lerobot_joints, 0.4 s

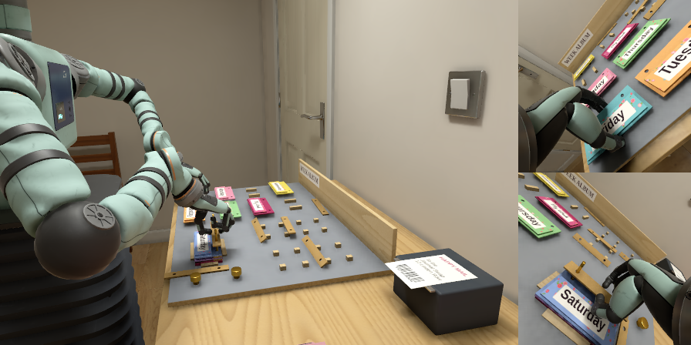R joints 27 47 -54 129 41 -96 110, 376 -137 51, 0 15 -99, 100 -8 -2, 5, tips 15 25 91, 15 51 92, 4 34 53. L joints 56 72 -95 129 28 -68 116, 369 234 29, 0 0 -100, -99 11 0, 56, tips 13 -4 104, 18 -73 105, 3 -73 105. Torso joints 291. Base. Camera 271 -861 392, 27 92 -27, 96 -29 -4
{"right_j1.pos": 27.5, "right_j2.pos": 47.4, "right_j3.pos": -54.4, "right_j4.pos": 128.7, "right_j5.pos": 41.0, "right_j6.pos": -96.5, "right_j7.pos": 109.6, "right_grip.pos": 7, "right_thumb_x.pos": 14.8, "right_thumb_y.pos": 24.7, "right_thumb_z.pos": 90.9, "right_index_x.pos": 14.9, "right_index_y.pos": 50.7, "right_index_z.pos": 92.0, "right_middle_x.pos": 4.5, "right_middle_y.pos": 34.4, "right_middle_z.pos": 53.4, "left_j1.pos": 56.0, "left_j2.pos": 71.7, "left_j3.pos": -95.0, "left_j4.pos": 128.8, "left_j5.pos": 27.6, "left_j6.pos": -67.6, "left_j7.pos": 115.6, "left_grip.pos": 70, "left_thumb_x.pos": 13.0, "left_thumb_y.pos": -4.3, "left_thumb_z.pos": 104.4, "left_index_x.pos": 18.0, "left_index_y.pos": -72.6, "left_index_z.pos": 105.2, "left_middle_x.pos": 3.3, "left_middle_y.pos": -73.3, "left_middle_z.pos": 105.2, "t1.pos": 291.1, "forward.pos": 0.0, "left.pos": 0.0, "turn_left.pos": 0.0}

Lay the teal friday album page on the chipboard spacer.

{"right_j1.pos": 26.4, "right_j2.pos": 46.7, "right_j3.pos": -55.6, "right_j4.pos": 126.4, "right_j5.pos": 37.7, "right_j6.pos": -93.3, "right_j7.pos": 108.5, "right_grip.pos": 0, "right_thumb_x.pos": 14.7, "right_thumb_y.pos": 30.8, "right_thumb_z.pos": 88.2, "right_index_x.pos": 15.9, "right_index_y.pos": 45.2, "right_index_z.pos": 89.6, "right_middle_x.pos": 4.5, "right_middle_y.pos": 34.6, "right_middle_z.pos": 53.3, "left_j1.pos": 56.0, "left_j2.pos": 71.7, "left_j3.pos": -95.0, "left_j4.pos": 128.8, "left_j5.pos": 27.6, "left_j6.pos": -67.6, "left_j7.pos": 115.6, "left_grip.pos": 50, "left_thumb_x.pos": 13.5, "left_thumb_y.pos": -10.9, "left_thumb_z.pos": 104.3, "left_index_x.pos": 17.8, "left_index_y.pos": -68.2, "left_index_z.pos": 105.2, "left_middle_x.pos": 3.3, "left_middle_y.pos": -71.3, "left_middle_z.pos": 105.3, "t1.pos": 291.1, "forward.pos": 0.0, "left.pos": 0.2, "turn_left.pos": 0.0}
